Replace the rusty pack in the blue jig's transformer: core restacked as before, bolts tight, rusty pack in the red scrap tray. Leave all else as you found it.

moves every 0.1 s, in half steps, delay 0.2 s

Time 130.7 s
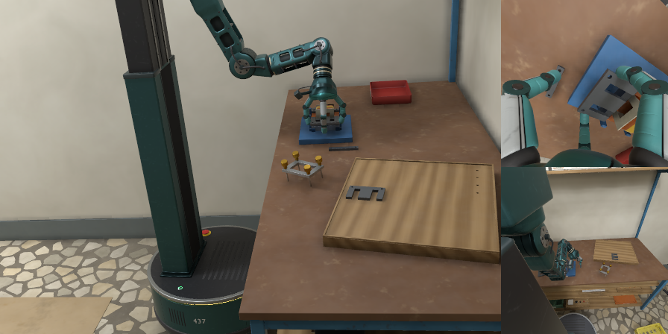C525 R540673700500600500515500599098t500450652i554531652m448530652e477622727

R478504466500514500500i461478492m538478492
R467512461500526500500i460477491m539477491
R459516458500534500500i458476490m540477490
R458516456500536500500i457475490m542476490
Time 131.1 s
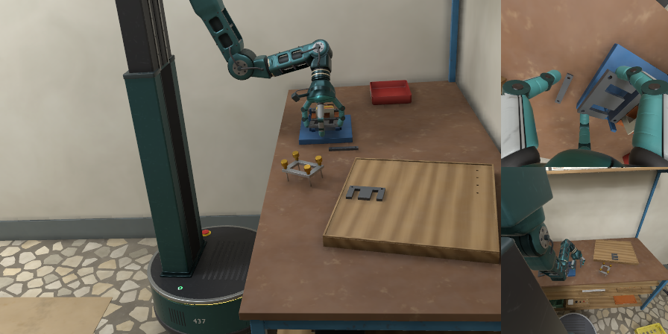C525 R536674692500600500524500597098t500450652i553531652m448530652e476623725

R457516454500534500500i456475489m543475489
R458516456500534500500
R458518456500536500500
R458518456500536500500
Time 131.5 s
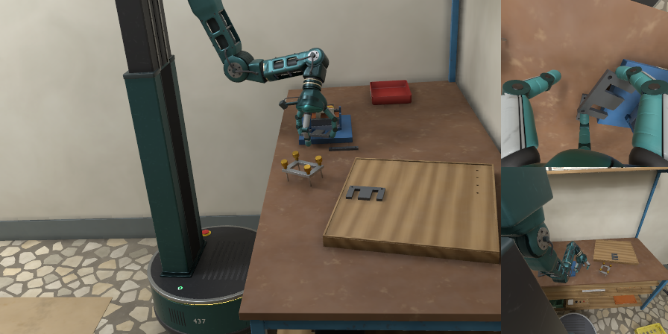C525 R526678683500600500549500587098t500450652i553531652m448530652e473624721

R456516457500534500500
R458516456500534500500
R459520458500534500500
R463522462500530500500
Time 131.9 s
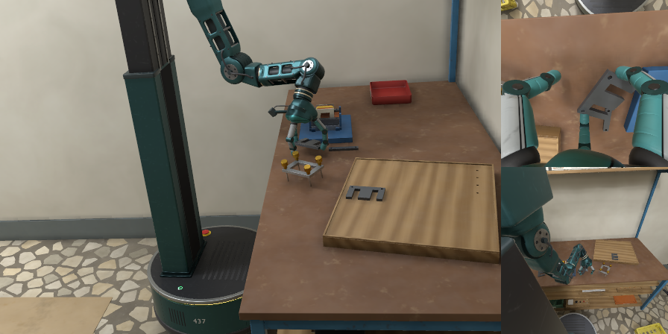C525 R517682674500600500570500572098t500450652i553531652m448530652e471624718

R477524476500518500500
R490522489500508500500
R499512498
hold
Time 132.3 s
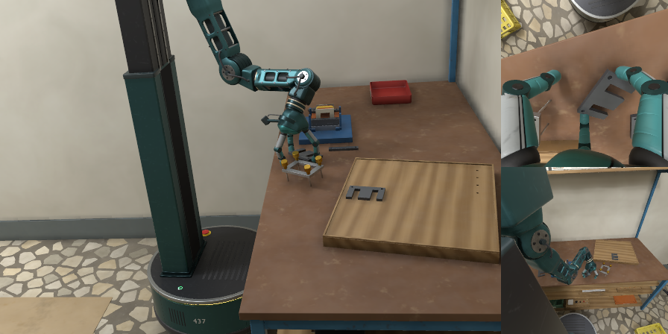C525 R512688668500600500580500560098t500450652i553531652m448530652e471623715

R500500500
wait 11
Rt500482500i509505500m490506500
Ri513508499m487508499
Rt500484500i516509498m485509498
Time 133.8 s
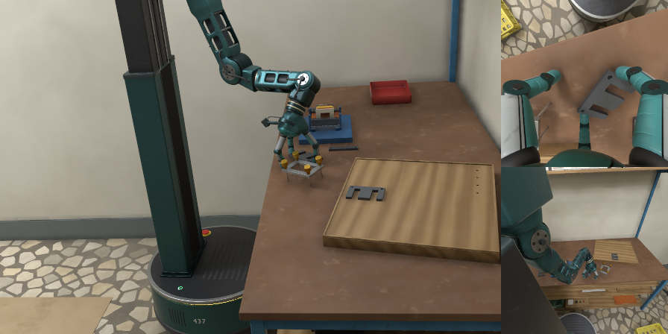C525 R512688668500600500580500560098t500450652i553531652m448530652e471623715

Rt500492500i514508497m488507498
Ri501501500m499501500
Ri495497501m504498501
Ri493496502m506497502
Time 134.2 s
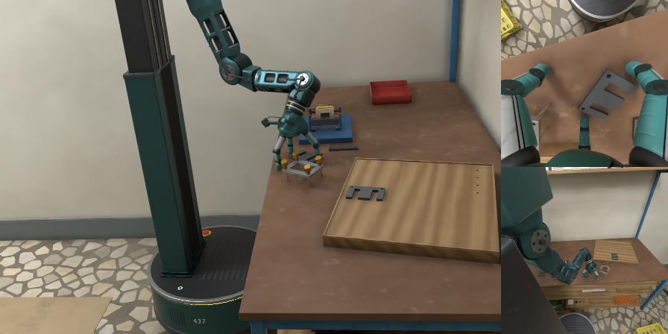C525 R512688668500600500580500560135t500430653i569540651m432539651e471623715

Ri495497501m504498501
hold
hold
R502480504500498500500t500502500i498499500m502499500
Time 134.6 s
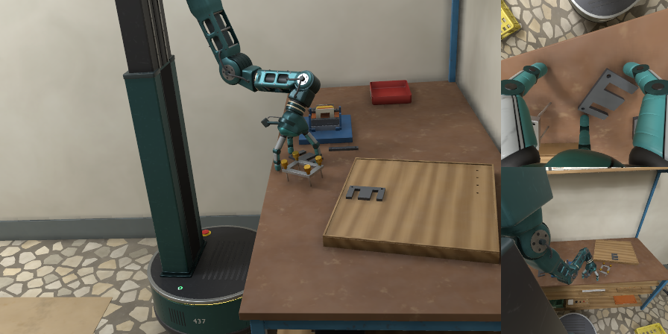C525 R512688668500600500580500560126t500429653i562536652m438536652e471623715

R505462511500492500500t500507501i488493502m512493502
R515456530500476500500t500499500i499499500m502499500
R524460553500460500500t500504501i493496501m507496501
R530462563500450500500t500498499i505503499m495503499
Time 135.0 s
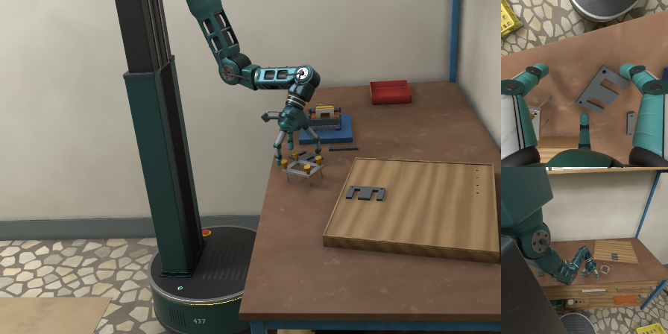C525 R513682671500600500575500567114t500433653i555532653m445532653e470624717

R532464564500448500500m496502499
R532464564502448499500
R531464565502448499500
R531464563500448500500
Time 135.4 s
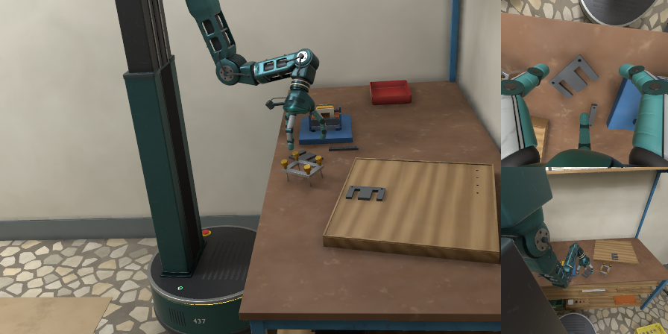C525 R520674685500600500545500589121t500431652i559534653m441534653e466626724

R531464563500448500500
R532464564500450500500
R531466565503450501500
R532470564503448501500
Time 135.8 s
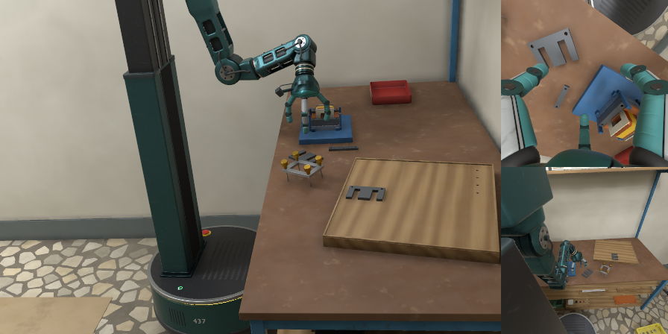C525 R527666698500600499508501600122t500431652i560535652m440535652e465626728

R532476564502448499500
R532488564502448499500
R531498565502450499500
R530502563500450500500
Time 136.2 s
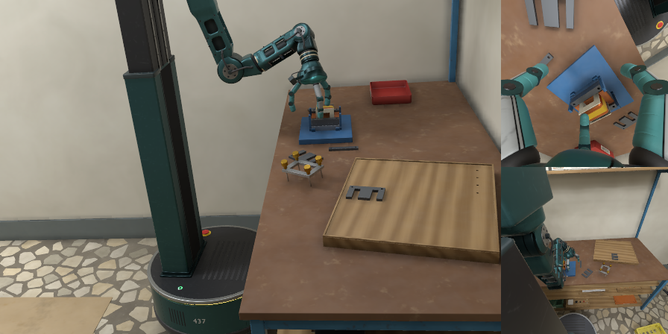C525 R534661712500600500470500595122t500431652i560535652m440535652e466626731

R531504563500448500500
R532504564502448499500
R531504561502452499500
R524504548502462499500
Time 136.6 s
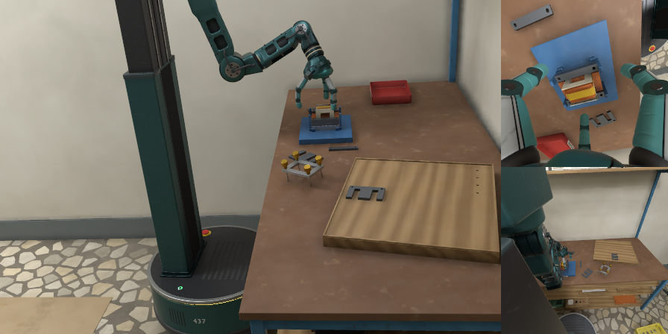C525 R540662726499600500436500577122t500431652i560535652m440535652e467626734

R516504532501474497500
R508502516501488497500
R502500504502496499500
R500500500
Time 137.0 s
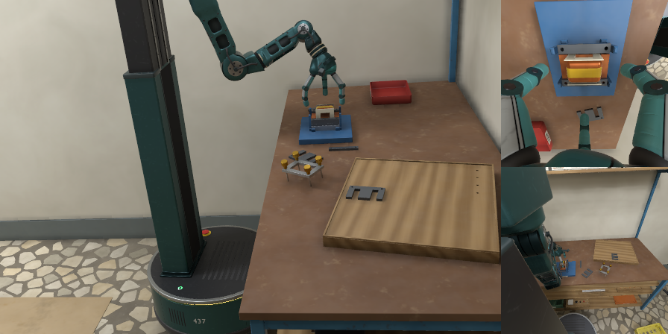C525 R544662734500600500421500562122t500431652i560535652m440535652e468626735

hold
R500500500
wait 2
R500516500
R500532500
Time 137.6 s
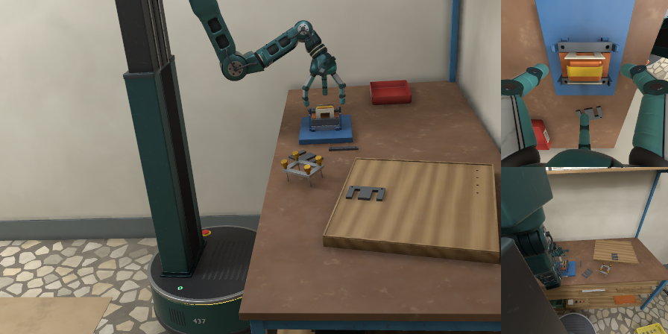C525 R544662734500600500421500562122t500431652i560535652m440535652e468626735

R498542501
R498542501
R498536501
R500526500
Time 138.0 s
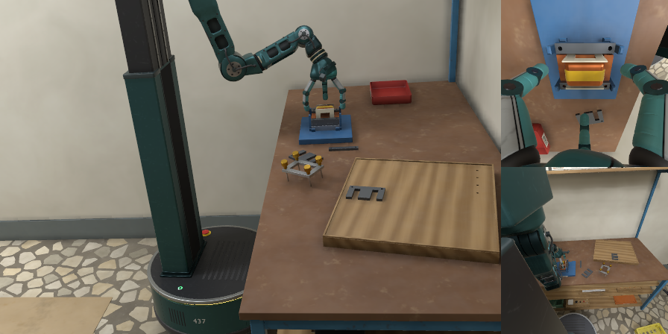C525 R544669734500600500421500562122t500431652i560535652m440535652e466626735

R500514500
hold
hold
hold
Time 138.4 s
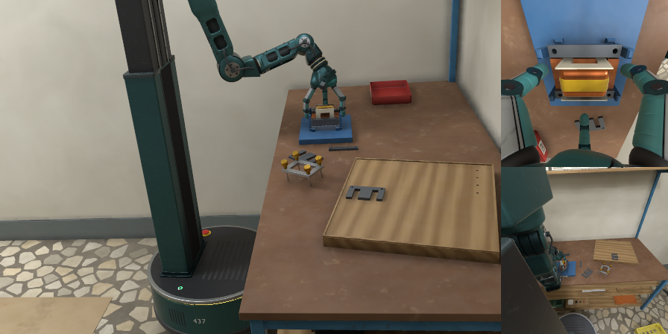C525 R544674734500600500421500562122t500431652i560535652m440535652e465626735

R500502500t500508500i495497500m505497500
Rt500514500i490494500m510494500
R500502500i489494500m511494500
Rt500498501i499499501m501499501
Rt500501501i495497501m502499501
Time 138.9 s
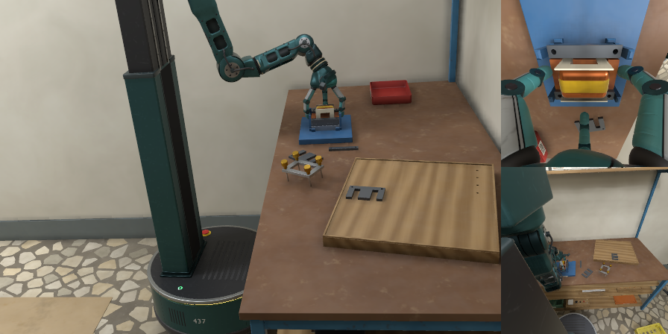C525 R544674734500600500421500562107t500438652i555532652m448530652e465626735

Rt500506501i490494501m506497501
Rt500508500m509495500
R501500502t500512499i487492499m510494499
R503500510t500513499i486492499m508495499
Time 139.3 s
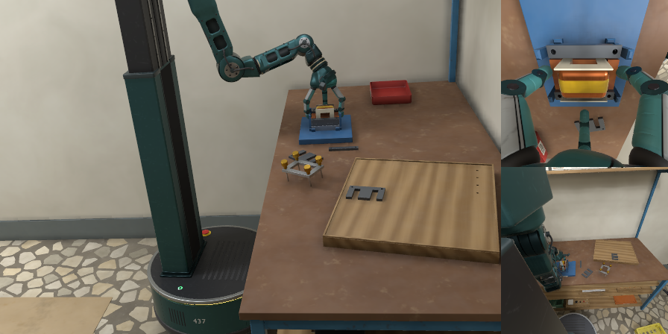C525 R544674734500600500421500562103t500437653i554531653m453527653e465626735

R504500521i486491499
R505500522
R503500519i485491500
hold
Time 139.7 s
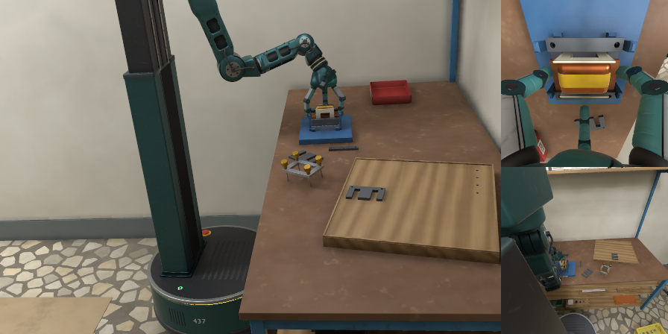C525 R545674737501600500421500562096t500439652i554531652m461523652e466626736

R499500503
hold
Rt500511500i486492500m499500500
Rt500508500i490494500
Rt500503500i497498500
